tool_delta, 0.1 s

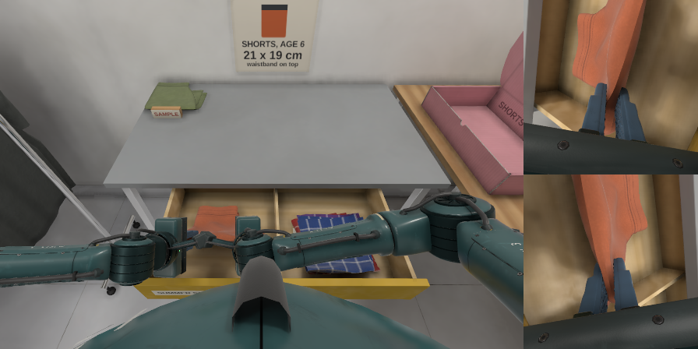R -46 549 294, -18 78 59, -1 -60 80, 9. L -165 548 290, 18 78 59, 0 60 -80, 12. Base. Head 0 48. Camera 1317, 0 74 67, 100 0 0

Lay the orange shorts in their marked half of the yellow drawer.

R500490501506500501498 L500509501494500499497 B500500500
